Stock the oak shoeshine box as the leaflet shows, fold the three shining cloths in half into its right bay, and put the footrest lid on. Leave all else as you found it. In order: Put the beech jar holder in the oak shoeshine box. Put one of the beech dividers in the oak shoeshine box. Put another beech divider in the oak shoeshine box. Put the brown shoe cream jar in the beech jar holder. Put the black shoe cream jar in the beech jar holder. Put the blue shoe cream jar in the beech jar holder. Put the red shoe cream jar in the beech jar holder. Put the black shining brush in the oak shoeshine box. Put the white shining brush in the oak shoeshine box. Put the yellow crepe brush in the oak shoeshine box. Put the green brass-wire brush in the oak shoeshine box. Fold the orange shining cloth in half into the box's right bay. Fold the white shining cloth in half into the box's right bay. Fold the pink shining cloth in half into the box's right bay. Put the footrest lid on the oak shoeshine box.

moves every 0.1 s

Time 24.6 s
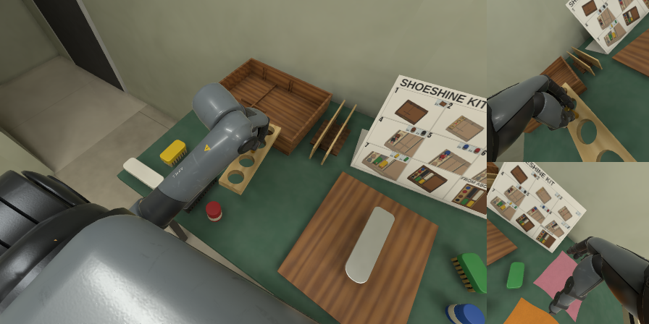C556 R661604261499600500548501588096t517487622i529606624m506607625r482607621e596602188 L507623348500600500435500424003t517463623i524443624m506443624r486457556e433619277 E529556

hold
hold
hold
L500500500 B501500500
B508500500
B522500500
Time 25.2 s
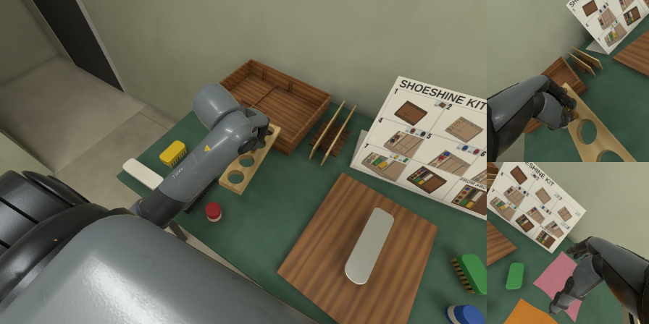C556 R661604261500600500548500588096t517487622i529606624m506607625r482607621e596602188 L507623348500600501435500424003t517463623i524443624m506443624r486457556e433619278 E529556

B537500500
L503502505499500500500 B548500501
B555500501
B557500501
B553500501
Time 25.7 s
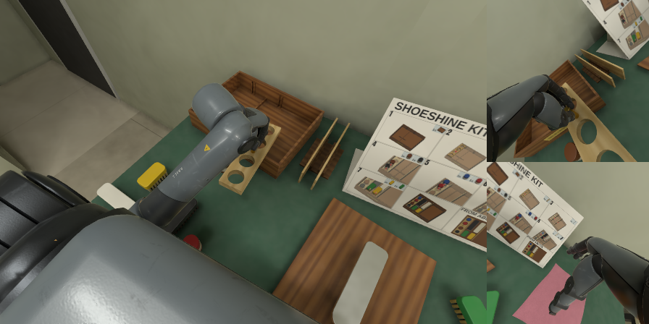C556 R661604260499600500548501588096t517487622i529606623m506607625r482607621e594602184 L507623347500600500435500424003t517463623i524443624m506443624r486457556e431619274 E529556

B544500501
B531500500
B516500500
B504500493
B500500477
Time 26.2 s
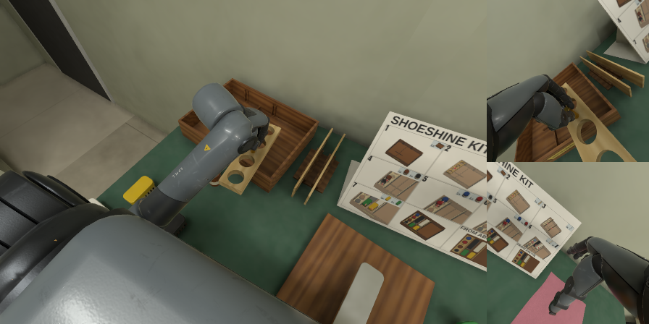C556 R661604260499600499548501588096t517487622i529606623m506607625r482607621e596602188 L507623347500600500435500424003t517463623i524443624m506443624r486457556e433619277 E529556

R499498496 L499498497 B499500458
B500500445
R502502500 L503500501 B500500444
R501501499 L502499500 B500500453
R499499499 B500500469
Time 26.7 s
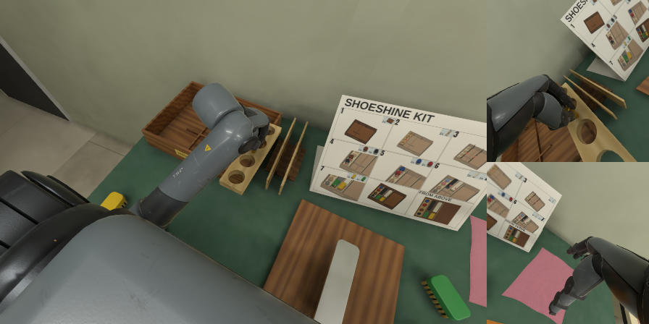C556 R661604260499600500548501588096t517487622i529606623m506607625r482607621e596602189 L507623347500600500435500424003t517463623i524443624m506443624r486457556e432619277 E529556

Lt505473488m500515491
R498499503 L497500501
hold
hold
hold
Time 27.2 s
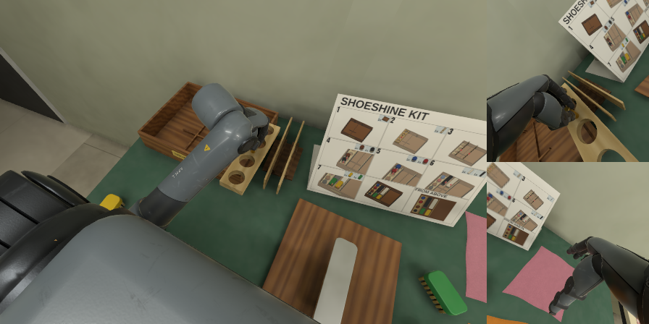C556 R661604261499600500548501588096t517487622i529606623m506607625r482607621e596602187 L507623347500600500435500424003t517463623i524443624m506443624r486457556e433619277 E529556

hold
hold
hold
L495499504
L490499508
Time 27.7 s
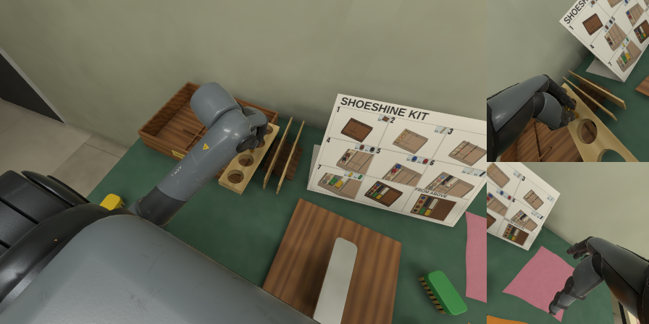C556 R661604261499600500548501588096t517487622i529606623m506607625r482607621e596602188 L506623349500600500435500424003t517463623i524443624m506443624r486457556e433619277 E529556

L483498513501500499500
L478498517502500499500
L474498520
L473498522502500499500
L472498523
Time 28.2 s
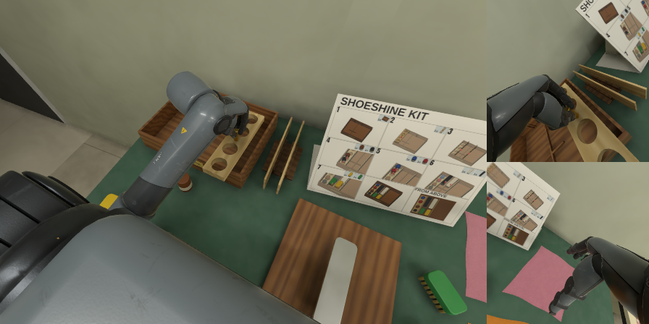C556 R661604261499600500548501588096t517487622i529606623m506607625r482607621e596602188 L494623359502600503435503424003t517463623i524443624m506443624r486457556e428617278 E529556

L472499523502500499500
L471499523
L471499523502499500500
L472498523502499499500
L471499523502500499500
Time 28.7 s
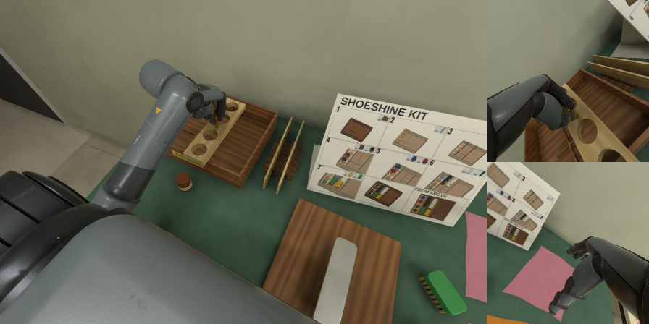C556 R661604261499600500548501588096t517487622i529606623m506607625r482607621e596602188 L478623372503600505436506424003t517463623i524443624m506443624r486457556e423615280 E529556

L472499523502500499500
L472499523
L472499523t503473488
L472500523
L472501523
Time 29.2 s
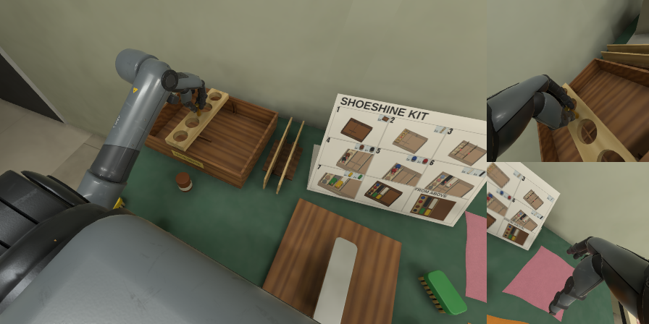C556 R661604261499600500548501588096t517487622i529606623m506607625r482607621e596602188 L463623385504600506436508424002t517463623i524443624m506443624r486457556e419611285 E529556

L471502524
L472502524
L472503523
L472503523
L472503522
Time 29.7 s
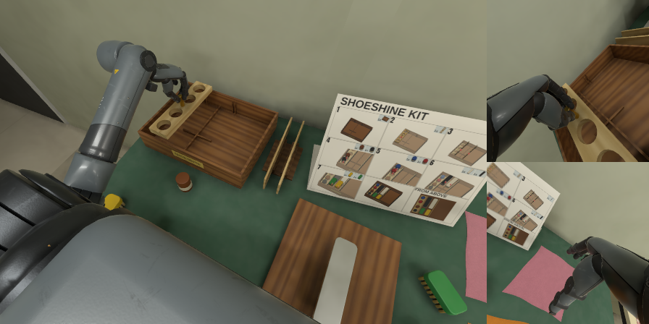C556 R661604261499600500548501588096t517487622i529606623m506607625r482607621e596602188 L448625397504600506436507424002t517463623i524443624m506443624r486457556e416606293 E529556

L475503521501500500500
L477503519e501493513
L482502514
L488501510
L494500505
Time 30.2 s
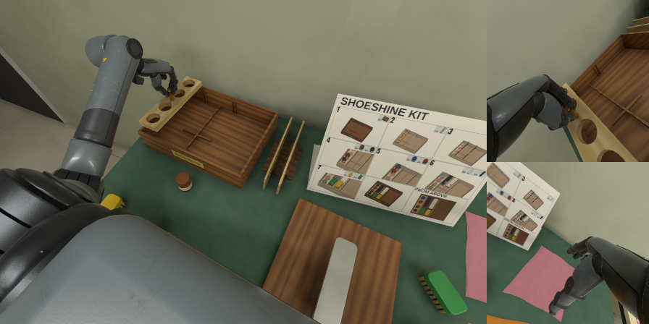C556 R661604261499600500548501588096t517487622i529606623m506607625r482607621e596602188 L438627406504600507436508424002t517463623i524443624m506443624r486457556e416602299 E529556

hold
hold
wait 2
L500502500
L499505499
L499508499
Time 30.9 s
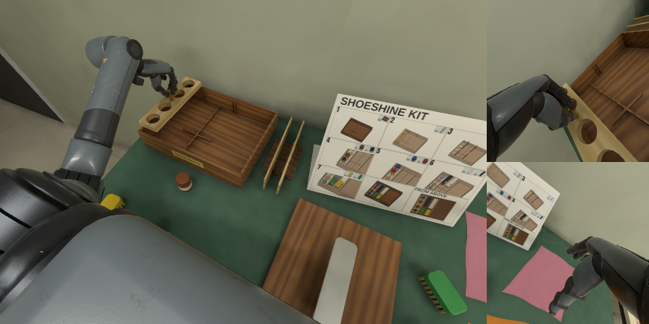C556 R661604261499600500548501588096t517487622i529606623m506607625r482607621e596602188 L438628406504600507436508424002t517463623i524443624m506443624r486457556e416602299 E529556

L499510499501499500500
L500512499502499501500
L500514499
L500514500
L499514500
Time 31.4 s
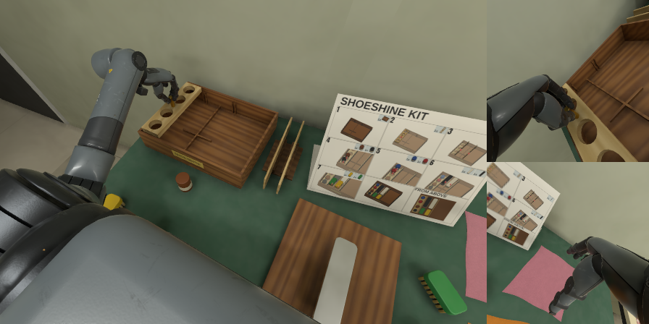C556 R661604261499600500548501588096t517487622i529606623m506607625r482607621e596602188 L438635406503600509436509423002t517463623i524443624m506443624r486457556e417604297 E529556

L499514500
L500514500
L500514500
L500513500
L500513500
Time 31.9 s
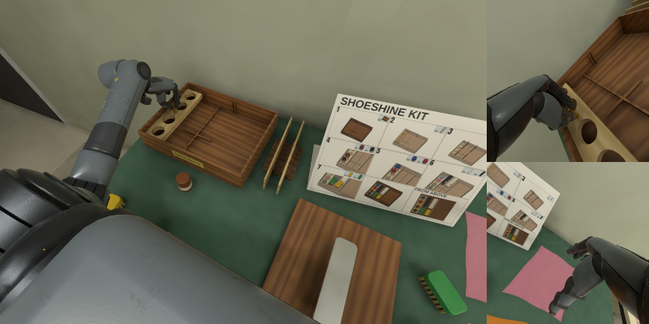C556 R661604261499600500548501588096t517487622i529606623m506607625r482607621e596602188 L438643406503600509436509423002t517463623i524443624m506443624r486457556e418606296 E529556

L500511500
L499509499
L499506500
hold
hold
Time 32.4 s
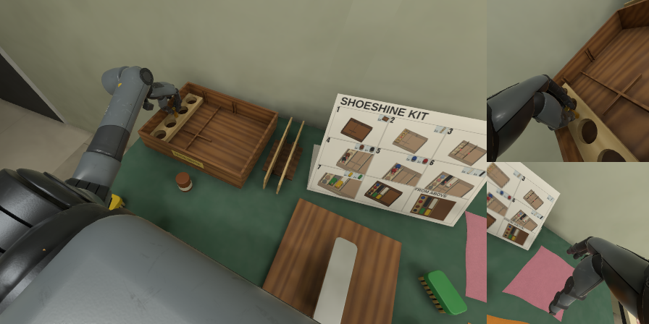C556 R661604261499600500548501588096t517487622i529606623m506607625r482607621e596602188 L437647406503600509436509423002t517463623i524443624m506443624r486457556e419606296 E529556

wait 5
L500501499
L500502500t504474488i499517492
L500503500
L500503500
L500502500
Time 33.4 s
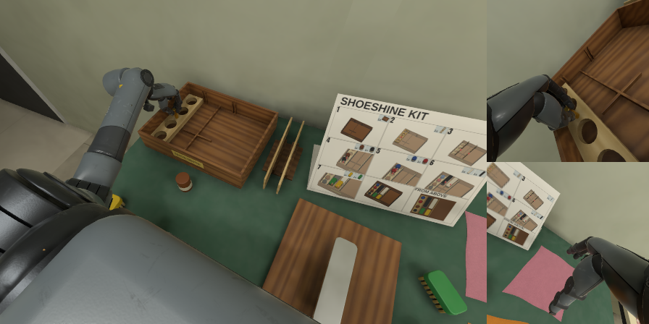C556 R661604261499600500548501588096t517487622i529606623m506607625r482607621e596602188 L437649406503600509436509423002t517463623i524444624m506444624r486457556e420606296 E529556

L500501500
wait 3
Lt502486495i499508497m500508496
Lt501500500i500501500m500501500
Lt500501500i500499500m500499500
L500500500t500501500i500499500m500498500
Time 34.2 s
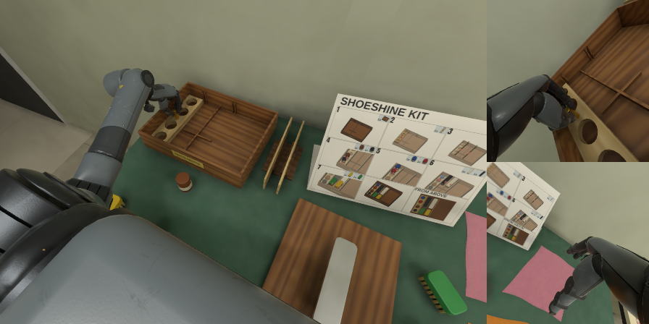C556 R661604261499600500548501588096t517487622i529606623m506607625r482607621e596602188 L437649406503600509436509423007t517465623i524442625m506442625r486457556e420606296 E529556

Lt500501499i500498499m500498499
Lt500502499i500498499m500498499
L499499500500499500500t500509500i501491500m500491500r500501504
Lt500511500i501488500m500489500r500503506
Lt500508501i501492501m500492501r500503507
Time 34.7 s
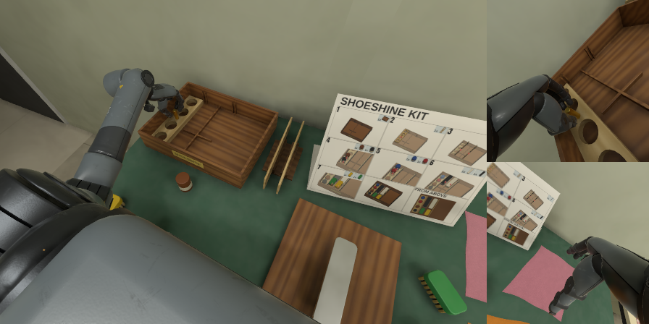C556 R661604261499600500548501588096t517487622i529606623m506607625r482607621e596602188 L437649406503600509437509423026t517474623i525432624m506432624r487459561e420606296 E529556

Lr500501505
Lr500500504
Lr500500503
Lr500500502
hold
hold
